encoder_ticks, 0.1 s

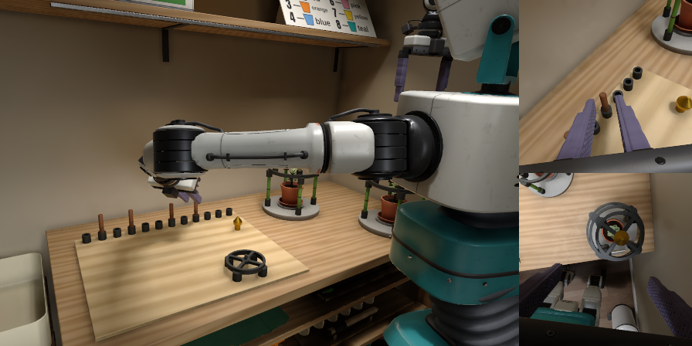R joints 140 26 -109 76 132 -106 48, 440 -160 432, 0 0 -100, 0 -100 0, 128. L joints 76 75 -93 70 -41 39 -64, 600 476 99, 65 -40 -64, -52 -85 1, 29. Torso joints 394. Base. Camera -413 571 483, 92 -28 -28, -28 -96 5
3646,2346,804,2911,3550,842,2592,128,2912,2901,987,2849,1580,2488,1316,29,394,0,0,2048

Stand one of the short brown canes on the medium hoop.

3646,2346,804,2911,3550,842,2592,128,2906,2893,984,2839,1580,2480,1315,29,394,0,0,2048
